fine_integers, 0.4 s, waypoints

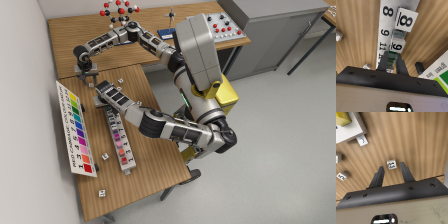R 483 -401 42, 0 0 -100, 100 -10 0, 44. L 431 -189 66, 0 -21 -98, 100 1 0, 22. Base. Camera 461 401 950, -30 -45 -84, -92 38 13
48317,-40094,4190,23277,21070,50,4449,43064,-18869,6571,21032,21183,-2197,2155,0,0,0

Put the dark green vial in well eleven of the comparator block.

48354,-40035,2224,23260,21042,23,1249,43100,-18865,5854,21021,21191,-2207,3352,0,-2,-2
